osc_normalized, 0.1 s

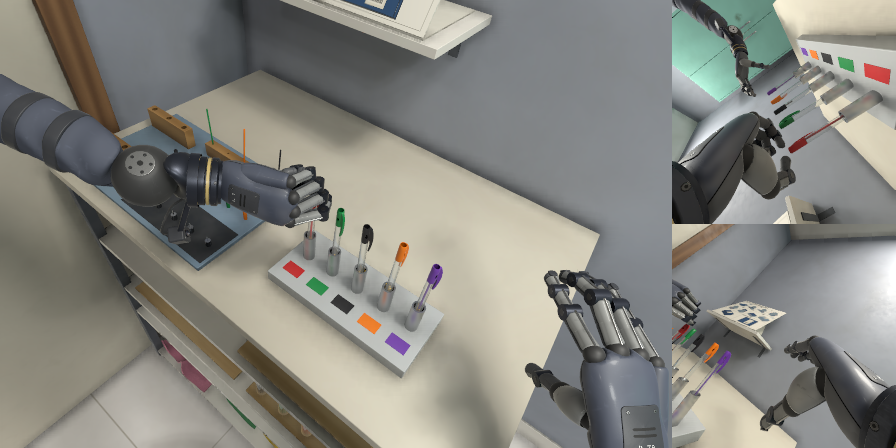R 541 -254 180, 67 60 -43, 32 29 90, 96, tips 15 -12 123, 21 106 124, 4 106 125, -13 107 122, -28 104 102. L 557 76 180, 98 -14 -13, 14 99 6, 5, tips 18 -32 107, 18 -62 108, 6 -43 74, -10 -40 66, -21 -39 60. Base. Camera 214 -182 553, 58 38 -72, 61 -79 8

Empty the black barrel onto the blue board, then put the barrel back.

[0.000, 0.000, 0.000, 0.000, 0.000, 0.000, -1.00, 0.000, 0.000, 0.000, 0.000, 0.000, 0.000, 0.000, 0.000, 0.000, 0.000, 0.000, 0.000, 0.000, 0.000, 0.000, -0.004, -0.017, 0.026, 0.000, 0.000, 0.007, 0.89, 0.000, 0.000, 0.000, 0.000, -0.007, 0.000, 0.000, 0.000, 0.000, 0.000, 0.000, 0.000, 0.000, 0.000, 0.000, 0.000, 0.000, 0.000]
